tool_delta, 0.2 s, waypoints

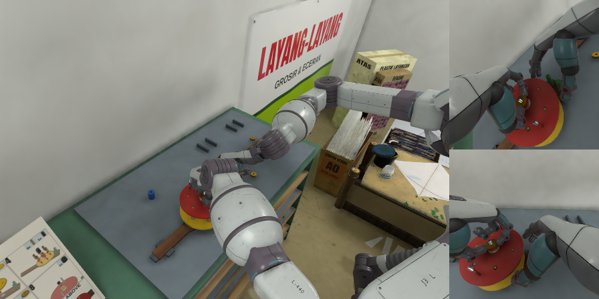R 38 762 738, -35 83 -44, -73 6 69, 100, tips 22 -2 153, 33 118 155, 9 118 154. L -21 751 666, 0 100 0, 53 0 -85, 8, tips 14 -38 133, 37 -76 135, 9 -56 86. Base. Camera 1677, 4 63 78, 100 -7 0

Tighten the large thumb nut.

R500500500500500500501t500500500i500500500m500500500 L499499500500500500492t497499500i503501500m500500499 B500500500
